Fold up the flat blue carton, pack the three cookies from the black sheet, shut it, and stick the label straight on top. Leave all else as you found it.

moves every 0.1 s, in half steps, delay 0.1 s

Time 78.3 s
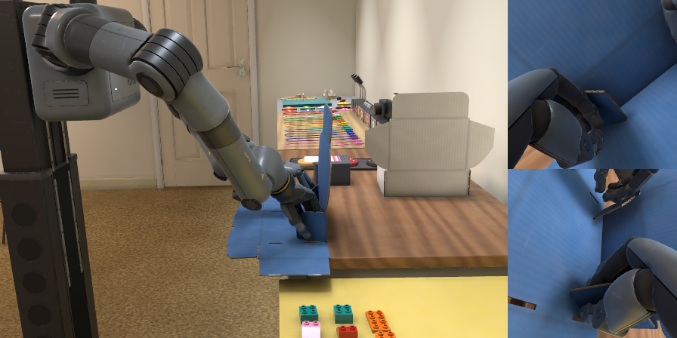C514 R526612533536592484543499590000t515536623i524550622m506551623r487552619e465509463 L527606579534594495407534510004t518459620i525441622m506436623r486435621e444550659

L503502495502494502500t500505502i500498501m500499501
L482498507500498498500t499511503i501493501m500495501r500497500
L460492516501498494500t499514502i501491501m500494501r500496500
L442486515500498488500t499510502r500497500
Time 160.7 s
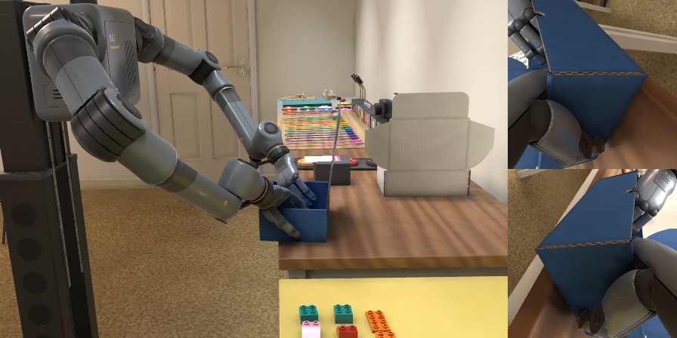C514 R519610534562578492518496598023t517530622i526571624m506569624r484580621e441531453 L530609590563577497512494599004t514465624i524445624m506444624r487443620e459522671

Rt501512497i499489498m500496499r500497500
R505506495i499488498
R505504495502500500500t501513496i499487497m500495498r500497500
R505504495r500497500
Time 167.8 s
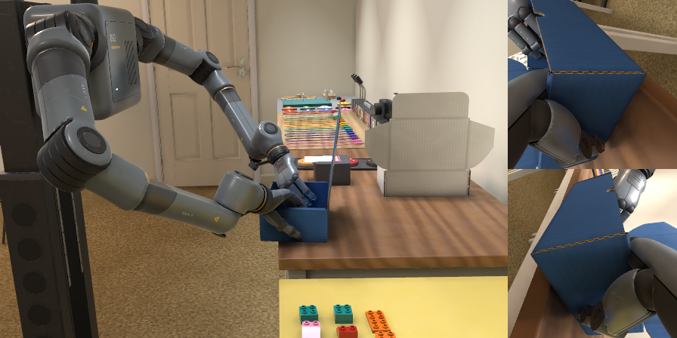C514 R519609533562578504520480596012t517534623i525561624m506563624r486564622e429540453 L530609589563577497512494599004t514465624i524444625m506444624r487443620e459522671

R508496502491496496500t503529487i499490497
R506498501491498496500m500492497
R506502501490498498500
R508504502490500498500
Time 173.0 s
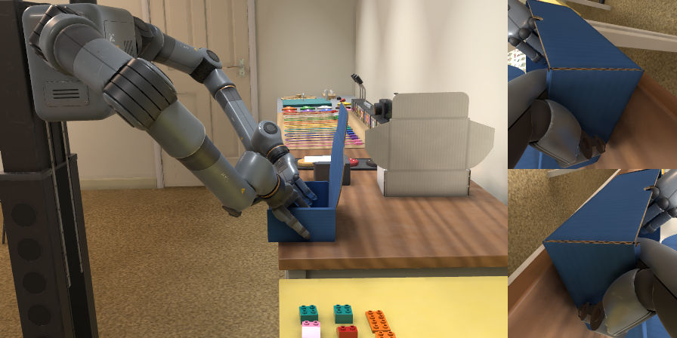C514 R525611532563576485510512599005t518536622i524558623m506557623r487555620e454521456 L531609589563578499510493599004t514466624i524445624m506445624r487444620e460521671

R500512502502498488500t500507498i500501500r500499500
R497514504501496486500t500506498i500502500
R495516503501496484500t500505499i500502501
R493518503501496484500t499505499i500500501r500501500
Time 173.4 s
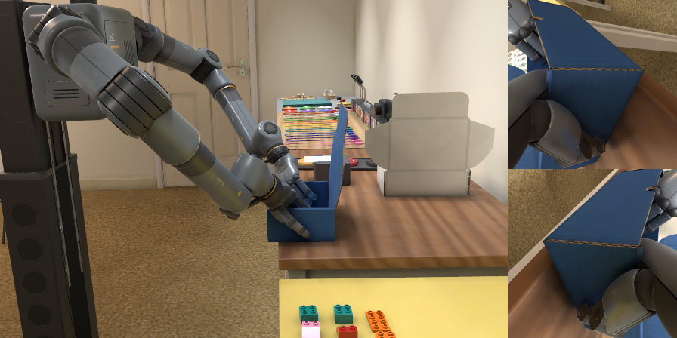C514 R525611532566573484511512599007t519535623i525559623m506558623r487555621e452523456 L531609589563578499510493599004t514466624i524445624m506445624r487444620e460521671

R493520503501496484500t499504499i500500501
R493520503
R493520503503494486500
Rt499504499
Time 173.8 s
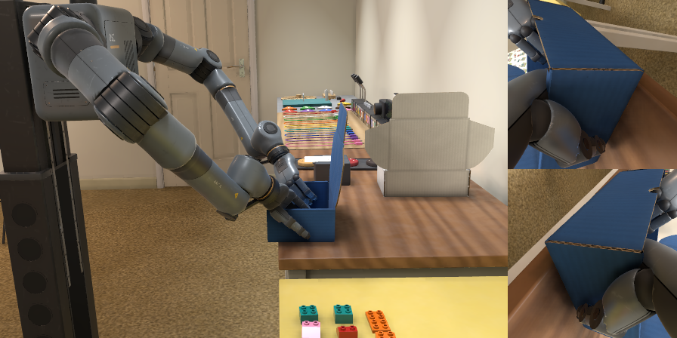C514 R524611533568571483512512599008t519534623i525560624m506558623r487556621e450525456 L531609589563578499510493599004t514466624i524445624m506445624r487444620e460521671

Ri500501500
hold
L497528505
Rt499504499
Rt499506498i500499499
R496520499507498495500t500512496i500496498m500498499r500499500
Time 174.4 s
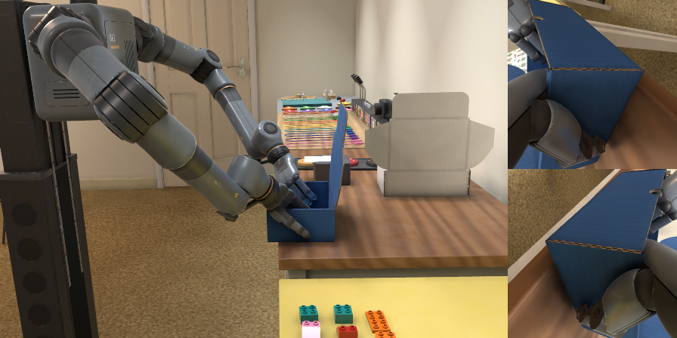C514 R524610533569571483511513599009t518534623i525560624m506558623r487556621e450525456 L531609589563578499510493599004t514466624i524445624m506445624r487444620e460521671

R498518498512498500500t500515495i500494498m500497499r500498499
R502518498514498503500
R505514497512496502500t502515495i500495499m500497499
R507514495511496504500m500497499
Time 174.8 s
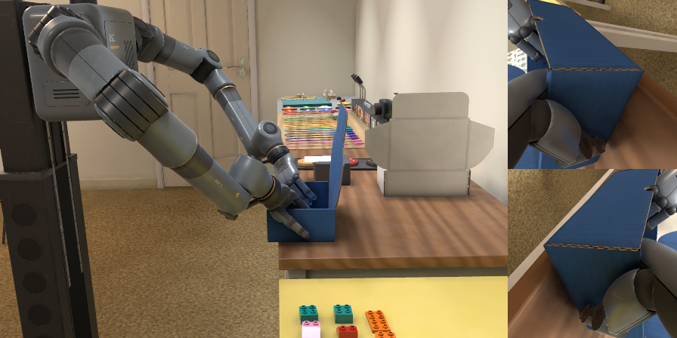C514 R524611532564575484513509599005t516535623i524557623m506557623r487556620e451524455 L531609589563577499510493599004t514466624i524445624m506445624r487444620e460520671

R509512494511498506500t503516495r500499500
R509512494509498506500i500496499
Rt504515495m500496499
Ri500495498r500497499
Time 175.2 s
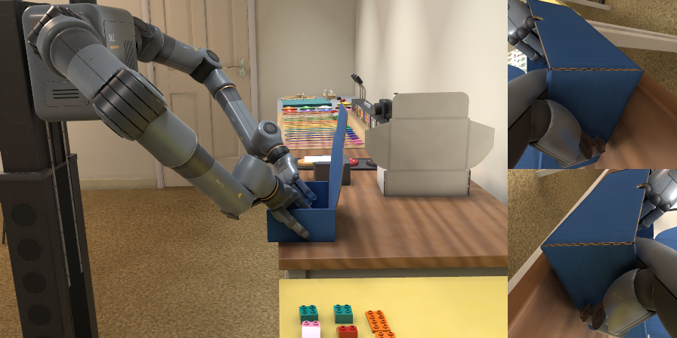C514 R524611532561579488513505599005t515536622i524557623m506557623r487557621e450524455 L531609589563577499510493599004t514466624i524445624m506445624r487444620e460521671

hold
hold
R509520496
R509524496
R507526495
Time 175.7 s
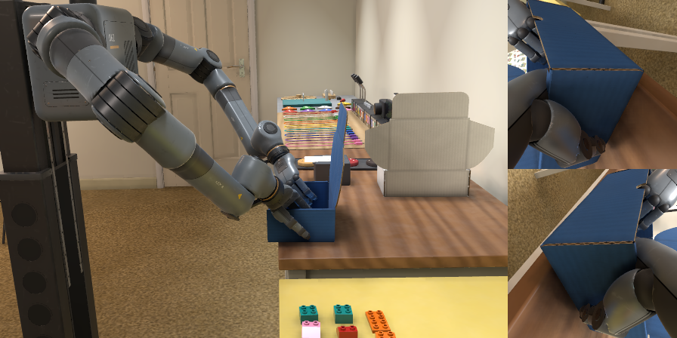C514 R524611532561578489513504599004t515536623i524557623m506557623r487557621e450524455 L531609589563577499510493599004t514466624i524445624m506445624r487444620e460521671

L497530504
R509526496
R509526496502498500500
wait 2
L499526504495502503500t503484495i499507497m500502499
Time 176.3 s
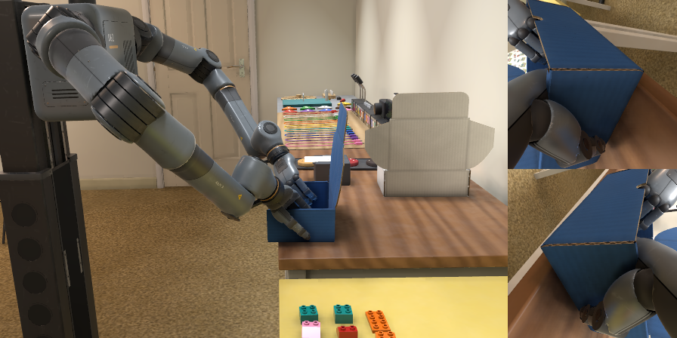C514 R524611532561579489513504599004t515535623i524556622m506557623r487557620e450525455 L531609589563577499510493599004t514466624i524445624m506445624r487444620e460521670

R509528496 L499520504491500502500t501495499i500502499m500501500
L501512504489500502500t500501500i500499500m500499500r500499500
L501506504488502500500
L503500505488500500500t501500500i500499500m500499500r500498500
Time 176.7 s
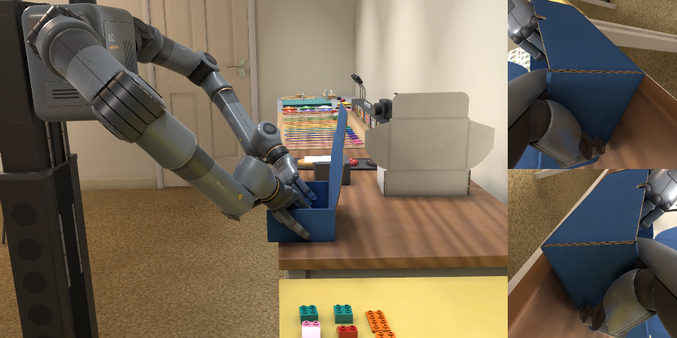C514 R524612532560579489513504599004t515535623i524556622m506556623r487556620e450524455 L530609589563578497508497600007t514468624i524444624m506444624r487443620e456524672

L503488505487500502500r500499500
R507526493 L499462506487502512500t501502500i500497500m500497500r500497500
L491434504485502525500t501502500i500497500
L490416508485500536500t501506500i501491500m500492499r499494500
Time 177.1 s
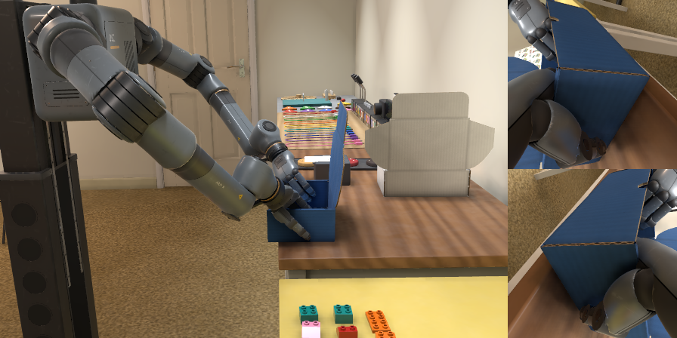C514 R524612532560579490512504599004t515535623i524556622m506556623r487556620e449525455 L529603590558581492507505600012t515469624i525441625m506440625r486439620e456518675

L491414516483494544500t501500500i500496500m500497499r500496500
L504432533483476545500t501503500i501495500m500493499r499493501
L517460548483460545500t501501500i500499500m500498500r500497501
L525476556483452545500r500500501
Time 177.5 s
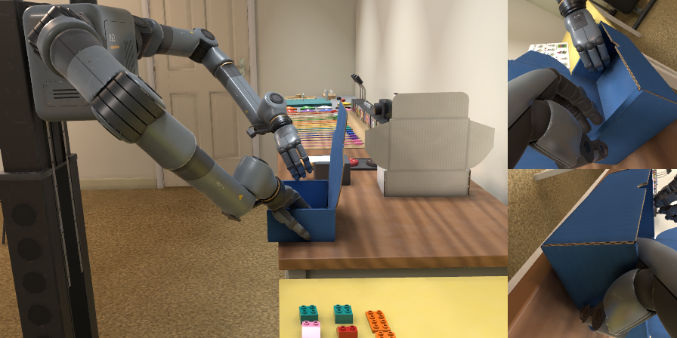C514 R524612532560579490512503599004t515535623i524556622m506556623r487556620e450525455 L526589594537592486497516599019t516471624i525435625m506435624r486435620e457503677

L531480561483450544500t501499500m500502501r500502500
L531482561484448542500i500501500
L533486560482448541500m500502500r500501500
L537492548476450540500r500501500
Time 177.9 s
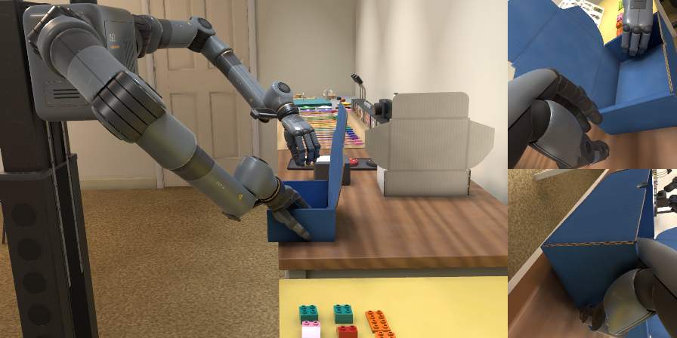C514 R524612532560579490512504599004t515535623i524556622m506556623r487556620e450525455 L530583607512598483456521587020t517472624i525435625m506435625r486434621e456495679

L542498537473450535500t500499500i500501500m500501500r500501500
L545504521467450530500r500501500
L549508512464452525500t500498499r500501500
L550514504461452523500i500501500m500501500r500501500
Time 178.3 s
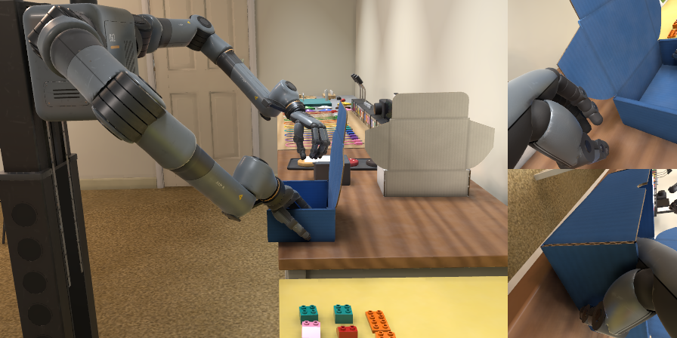C514 R524612532560579490512504599004t515535623i524556622m506556623r487556620e450525455 L538581615495591459419520556018t517471624i525436625m506436625r486436621e455498679

L554516496457452520500t500498500r500501500
L553518492457450520500t500499500i500501500m500501500r500501500
L553518490455450520500i500501500m500501500r500501500
L553518488456450518500i500501500m500501500r500501500
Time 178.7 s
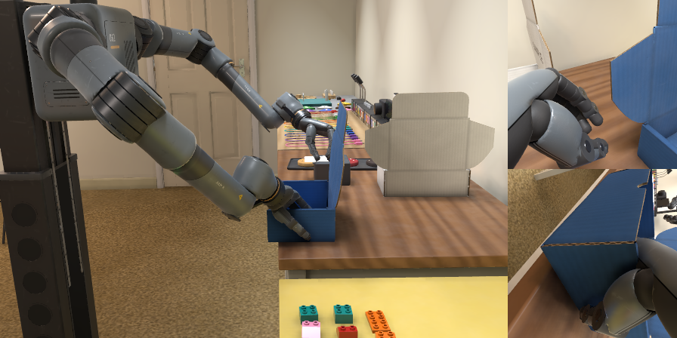C514 R524612532560579490512504599004t515535623i524556622m506556623r487556620e450525455 L549583613501573432403517517015t517469624i525437625m506437625r486437621e454511678

L552520486458452518500r500501500
L543518480462458515500i500501500m500501500r500501500
L534516472465462511500
L520514459471472504500
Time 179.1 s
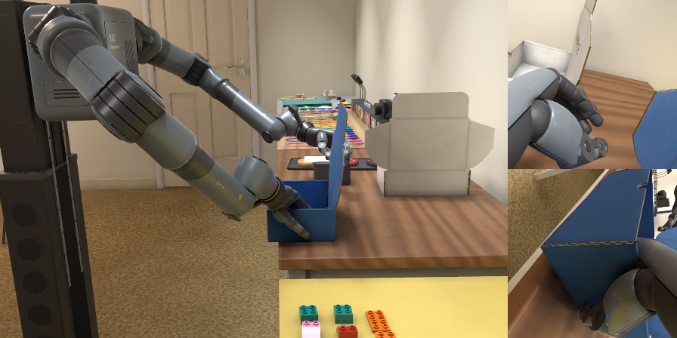C514 R524612532560579490512504599004t515535623i524556622m506556623r487556620e450525455 L558584610516552416401505484014t517468623i525438625m506438625r486438621e450526675

L506512450476482499500t500501500i500499500m500499500r500499500
L495508456482488496500
L487506471491492496500t500503500i500497500m500497500r500497500
L480504486496496497500t500504500i500496500m500496500r500496500
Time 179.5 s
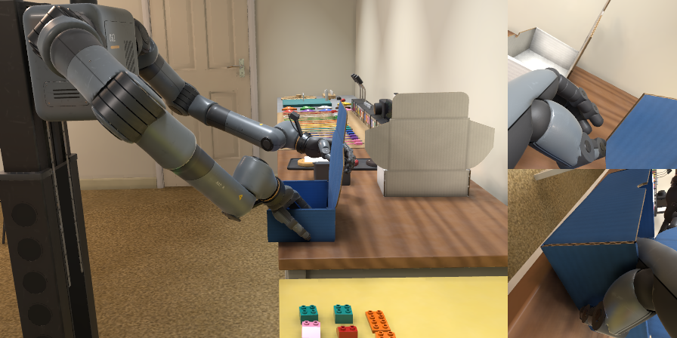C514 R524612532560579490512504599004t515535623i524556622m506556623r487556620e450525455 L558585601530535411405500468015t517469623i525437625m506437625r486437621e438550664

L476500495498498500500i500498500m500498500r500497500
L476502497t500507500i500496500m500496500r500495500
L478502496i500498500m500498500r500498500
L483502495t500511501i501494500m500494500r500495500
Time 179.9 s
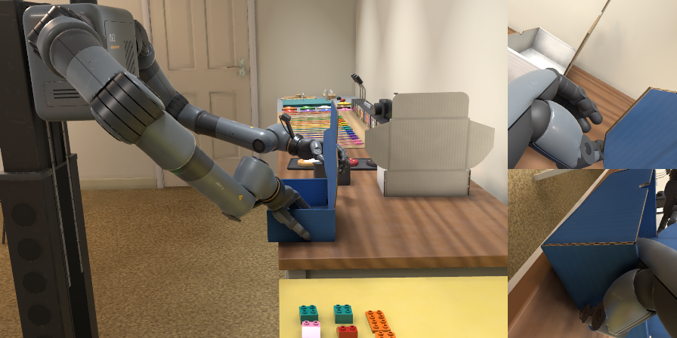C514 R524612532561579490512503599004t515535623i524556622m506556623r487556620e449525455 L552585601531534411406500467022t517472623i525433625m506433625r486432621e431553664

L487502493500502500500t500509501i500498500m500498500r500498500
L489504492500504500500t500515501i501494500m500494500r499494500
L492502490500508500500t500511501i500498500m500498500r500498500
L495502485500514502500t501516500i501493500m500493500r499494500
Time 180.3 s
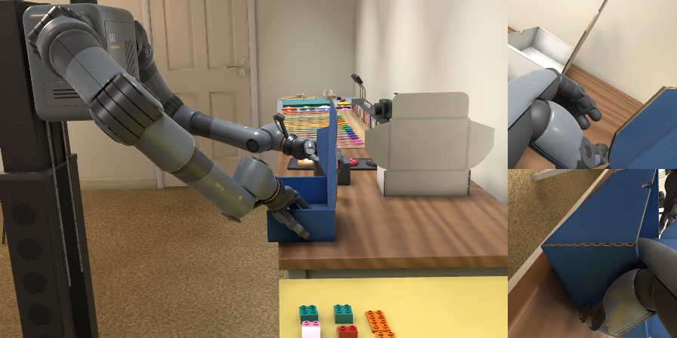C514 R524612532561579491512503599004t516535623i524556622m506556623r487555620e449526455 L549584600530534411405500468033t517478623i526428625m506428625r485428621e429552665

L497500485500516502500t501515500
L500502492500510500500
Lt501511500r500498500
hold
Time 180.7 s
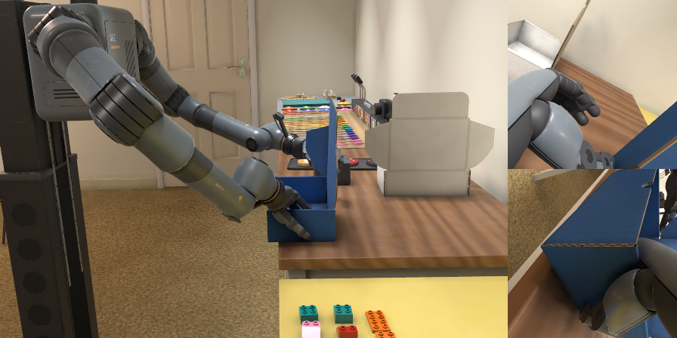C514 R524612532561579491512503599004t516535623i524556622m506556623r487555620e448526455 L547584598523534409403501476048t517487623i526423625m506423625r485423621e434546670

Lt500506500
L505504495500504502500t500507500i500497500m500497500r500497500
L504498480500514502500
L506492471500526500500t500505500i500498500
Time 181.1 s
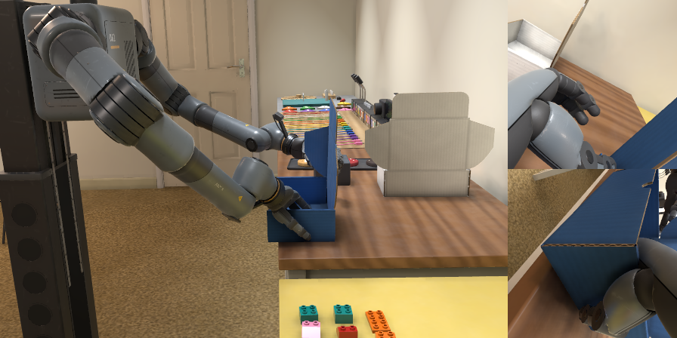C514 R524612532561579491512503599004t516535623i524556622m506556623r487555620e449526455 L547583597520533408402500479053t517490623i526421625m506421625r485421621e438542672

L509488465502532500500
L511486465502530502500t500500499i500502500m500503500r500502500
L509488465502526502500t500494500i500503500r500503500
L508492469502520502500t501491500i500505500m500505500r500505500
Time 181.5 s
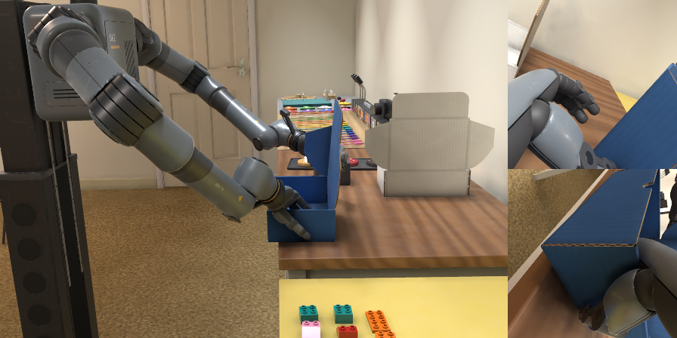C514 R524612532561579491512503599004t516534623i524556622m506556623r487555620e448526455 L546580589500534406400501501055t516493623i526421625m506421625r485421621e456524673

L507496473500516502500t501493501m500504500
L507500475500512500500t501493501i500505500m500505500r500505500
L506502479500508500500t501495500i500504500m500504500r500504500
L506504481500508502500t501493500i500505500m500505500r500505500
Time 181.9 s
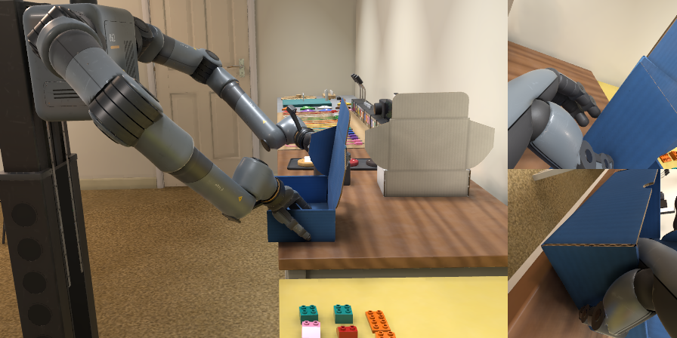C514 R524612532561579491512503599004t516534623i524556622m506556623r487555620e448526455 L546578584490534406401501511044t515486624i526425625m506426625r485425621e461521670

L507504483500506502500i500504500m500504500r500504500
L509504485500506500500t502499500i500501500m500501500r500505500
L511506488t502495499i500502499m500501499r500505500
L511506486500504500500t502495499m500500499
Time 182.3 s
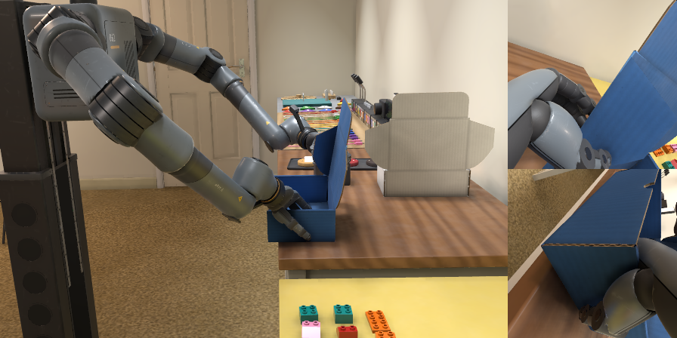C514 R524612532561579491512502599004t516534623i524556622m506556623r487555620e448526455 L546578581485534407401501516034t515481624i526430625m506430625r485431621e464520668

L509506487t502493499i500504499m500503499r500504500
L510506490502502502500i500503500m500502500
L510506492
L509504494t501496500i500502500m500501500r500502500
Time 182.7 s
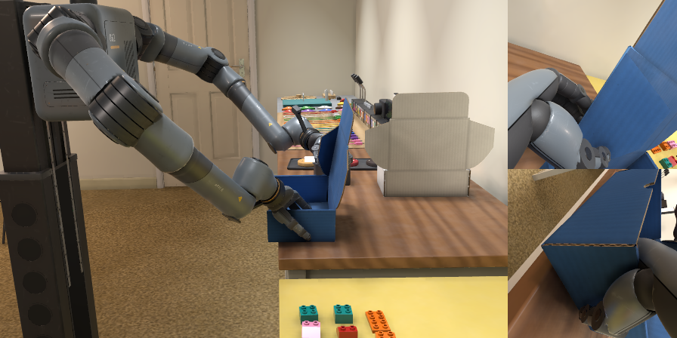C514 R524612532561579491512502599004t516534623i524556622m506556623r487555620e448526455 L547578579482534408402500519027t516477623i525434624m506433624r486436621e466519665

L507504497500500500500t501496500m500502500
L505504503t501496500i500502500r500502500
L504506519502498500500t501496500m500502500
L501504537504496501500t501495500i500503500m500502500r500502500
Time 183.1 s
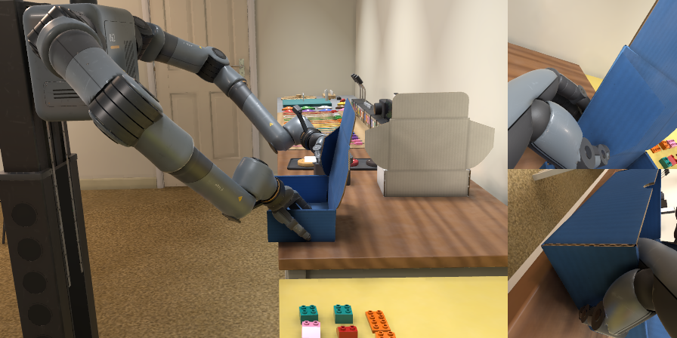C514 R524612532561579491512503599004t516534623i524556622m506556623r487555620e448526455 L547578579482534408402501519025t516476623i525435624m506434624r486438621e466519665

L502504553506496499500t501494499i500504499m500502500r500502500
L503504566511498498500t501493499i500506499m500503500r500502500
L507504575519506496500t500497499i500504499r500502500
L505504578528514491500t500501500i500501500m500501500r500502500
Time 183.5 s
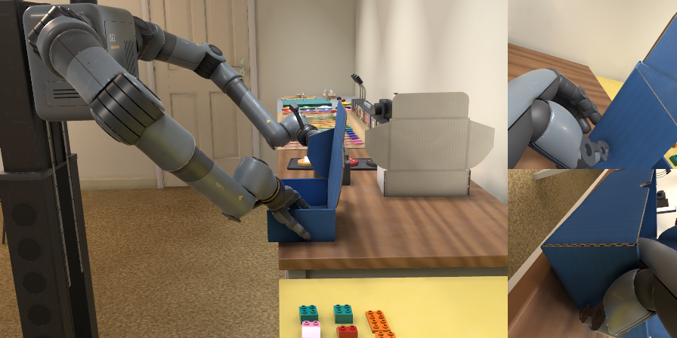C514 R524612533561579490512503599004t516534623i524555622m506556623r487555620e449525455 L546579590484539409401501517017t517471623i525437624m506437624r486440621e463516670

L473504564536518481500i500498501m500499501r500499500
L432502544538520473500t500503501i500496501m500497500r500495500
L407500528539520469500t500503501i500495501m500496500r499492500
L400500521539522467500i500495500m500496500r499493500
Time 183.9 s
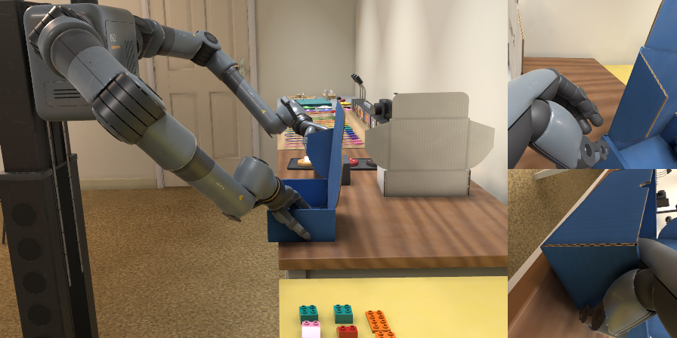C514 R524612533561579490512504599004t515534623i524555622m506556623r487555620e449525455 L536580605483565426406510531019t517472623i525437624m506436624r486438621e453503680

L407502504539524467500
L422504482541524467500
R505526495 L447508447545524470500
L468512416548526473500r500499500
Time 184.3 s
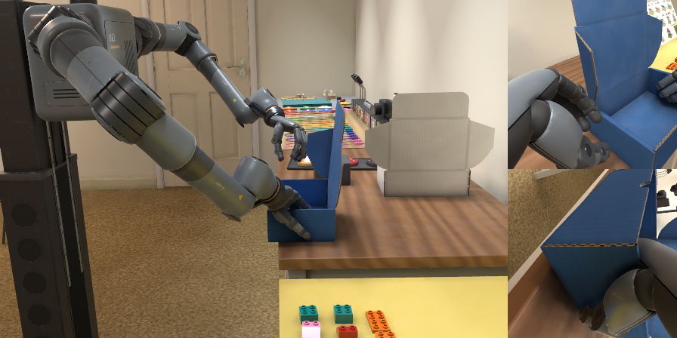C514 R524612533561579489513504599004t515534623i524555622m506556623r487555620e449525455 L517580605493588453416521551024t517474623i525433624m506433624r486433621e442498686

L490514398547526477500
L507514395542524482500
L528516400536520491500
L545518407531516500500t500501500m500499500
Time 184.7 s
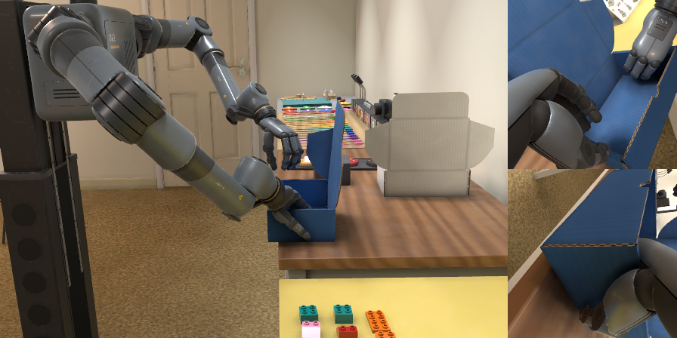C514 R524612533561579489513504599004t515534623i524555622m506556623r487555620e449525455 L514583587502598481429515569025t517474623i525432624m506433624r486432621e456495679

L550514422522514504500
L543510439516510503500
L527506465
L513502488502502500500
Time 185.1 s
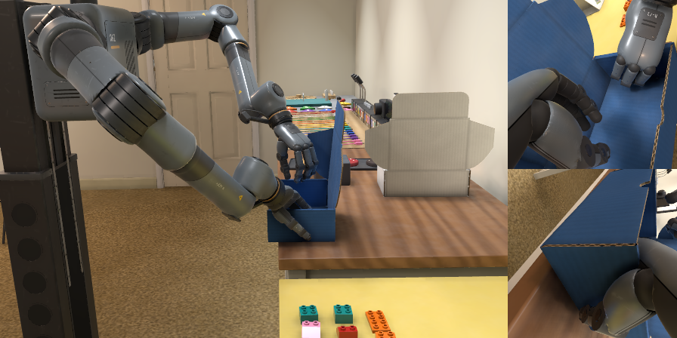C514 R524612533561579489513504599004t515534623i524555622m506556623r487555620e449525455 L522586571500600499437501578026t517475623i525432624m506432624r486432621e477488658

hold
hold
L505530497
L505556495
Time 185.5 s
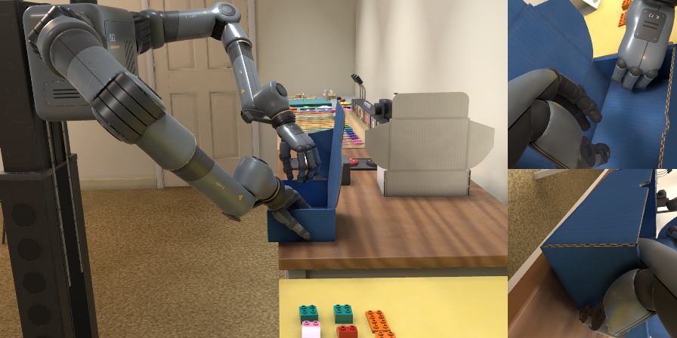C514 R524612533561579489513504599004t515534623i524555622m506556623r487555620e449525455 L523586570501600500438501578026t517475623i525432624m506432624r486432621e478487656

L503578495
L503586495
L503584496500498500500
L503572496
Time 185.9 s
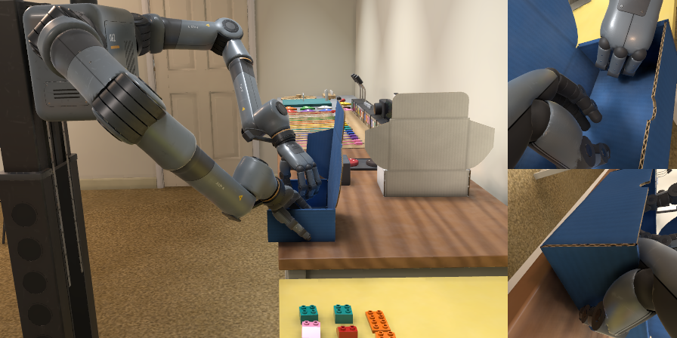C514 R524612533561579489513504599004t515534623i524555622m506556623r487555620e449525455 L523602569500600500437500578026t517475623i525432624m506432624r486432621e478505655

L503556496
L502544498
L504526499
R505526493 Li500499500
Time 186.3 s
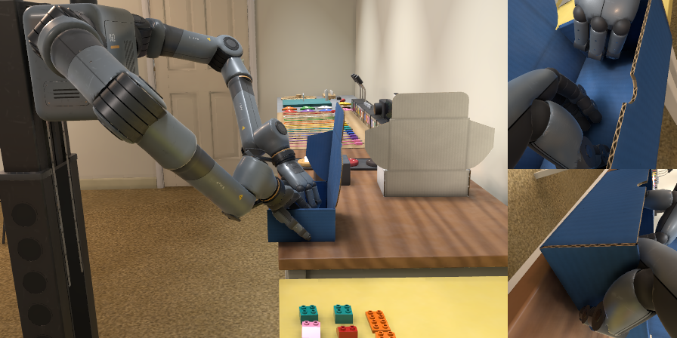C514 R524612533561579489513504599004t515534623i524555622m506556623r487556620e450525455 L523610568501600499437501577028t517476623i525433624m506432624r486432621e478511654

Lt500495500i500501500m500501500
R505528493 L504524503t501491498i500503499m500502499
Lt501488498i500505499m500503499
L504526501t501489498i500504499
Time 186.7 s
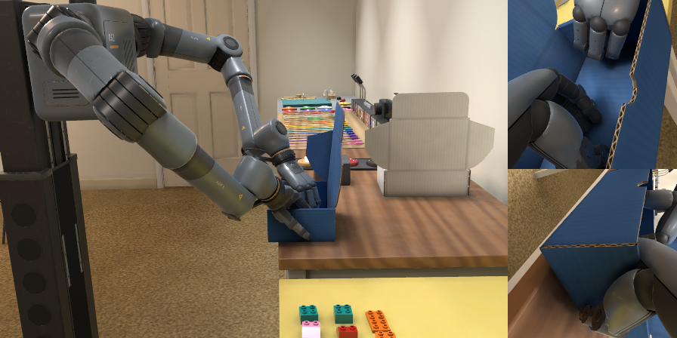C514 R524612533561579489513504599004t515534623i524555622m506556623r487556620e450525456 L522611568500600500437500577026t517475623i525433624m506433624r486432621e478511653

L506528499m500501500
Lt501492499
Lt501500501i500495502m500497501
L509506498500500502500
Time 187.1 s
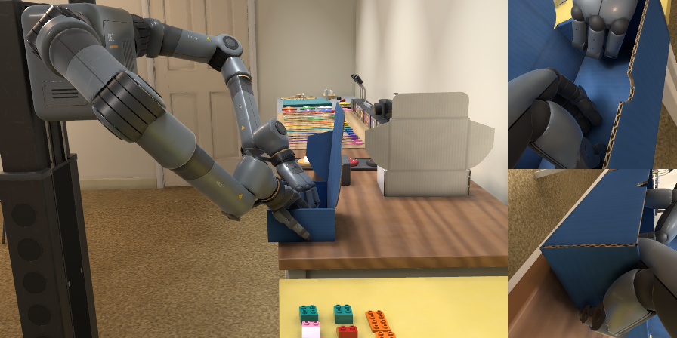C514 R524612533561579489513504599004t515534623i524555622m506556623r487556620e450525456 L522611568500600500437500577022t516474623i525437623m506434624r486432621e478511653

Lt501500501
R504528491 Li500495501
hold
R504528493 L504508501i501494501
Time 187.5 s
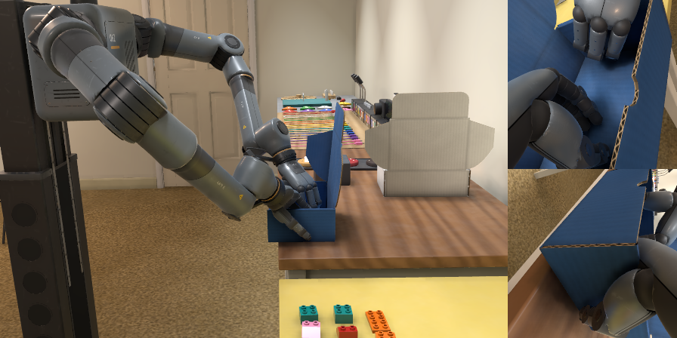C514 R524612533561579489513504599004t515534623i524555622m506556623r487556620e450525455 L523610568499600500437499578024t517474624i525435624m506432624r486432621e479510653

hold
L506518501
L504534503i500495501
R505528493 L503538507502498498500
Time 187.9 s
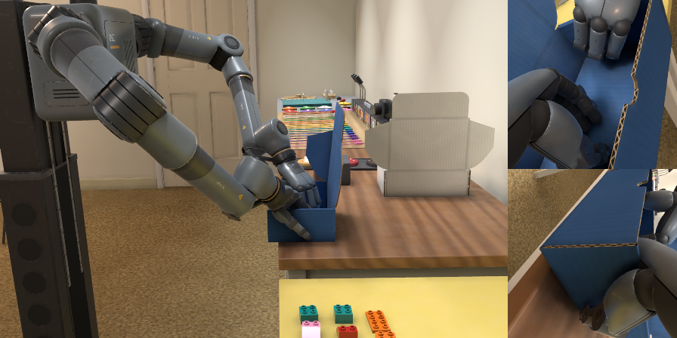C514 R524612533561579489513504599004t515534623i524555622m506556623r487556620e450525455 L523610568500600500437500578026t517475624i525433624m506432624r486432621e478511653

R505528493 L503540507
hold
R506530491 L503540505502500502500
Li500495501
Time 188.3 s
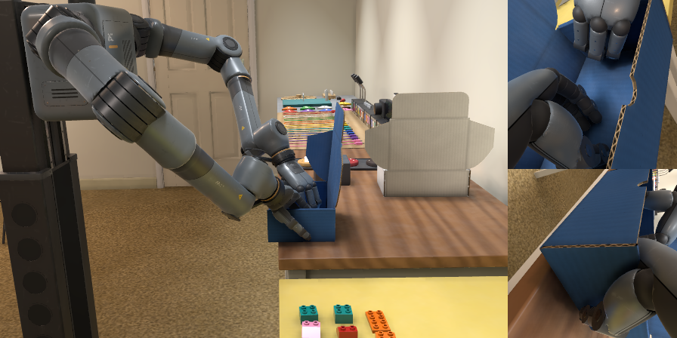C514 R524612533561579489513504599004t515534623i524555622m506556623r487556620e450525456 L523610568501600500436500577026t517475623i525433624m506432624r486432621e478511653

Li501494501
R504526491504498499500
R504518489505496497500t503516495i500498500m500498499r500499500
R504510489507496497500t502508498i500499500m500499500r500499500 L503538507i501494502
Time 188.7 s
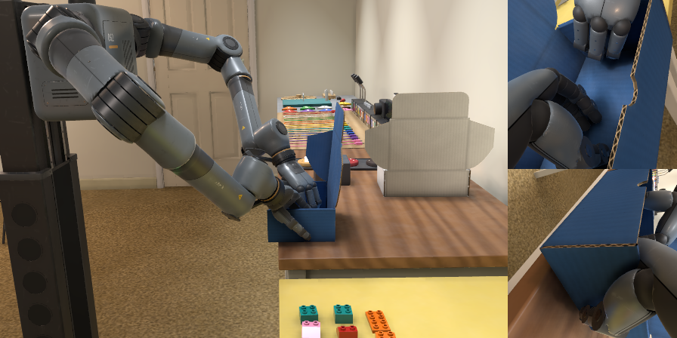C514 R524612533561579489513503599005t515534623i524555622m506556623r487556621e449526455 L523611568500600500436500577026t517475623i525433624m506432624r486432621e478511653

R504504489509496496500t500499500i500499500m500499500r500499500 L503534507
R504496489509494494500i500500499m500500499r500500499 L503532507
R503488486509494494500t500501500i500498499m500498499r500498499 L501530506i501493502
R498466487514494503500t500501500i500499499m500499499r500499499
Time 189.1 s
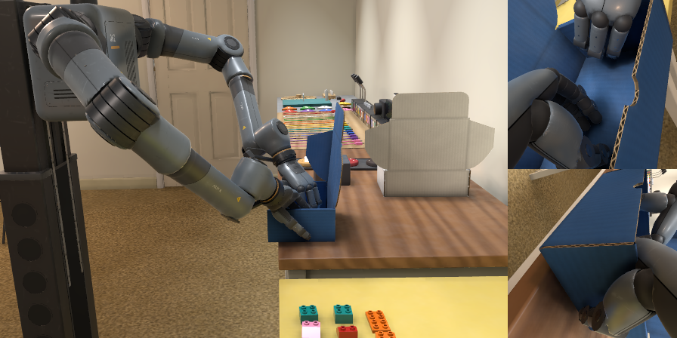C514 R524610532562578493512500599008t515533623i524557623m506558624r486559621e445528453 L523610568500600500437500577026t517475624i525433624m506432624r486432621e478511653

R492438490517496518500t500499500i500498499m500498499r500498499 Li501492502
R486416489518498530500t500493500i500504500m500504499r500504499 Lt500498500
R485410483521504539500t501496500i500505500m500504499r500504499 Li501491502
R494426468524518542500t501494501i501508501m500507499r499508499
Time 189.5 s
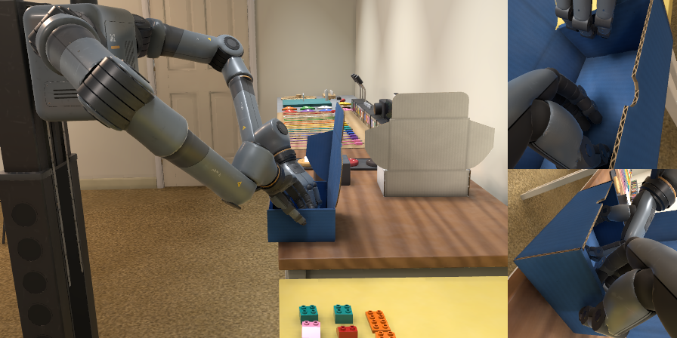C514 R521599532553585502510491599012t515532623i525560623m506561625r486561621e447515449 L523610568500600500437500577026t517475624i525434624m506432624r486432621e478511653

R506452450524534542500t501498500i501506501m500504500r500504500
R516474440524544542500t501494500i501508501m500506500r499506500 L500530508i501490502
R521480437524548542500t501498500i500501501m500501501r500501500
R521484435523552539500t500494500i500504500m500505500r500505500 Lt500498500
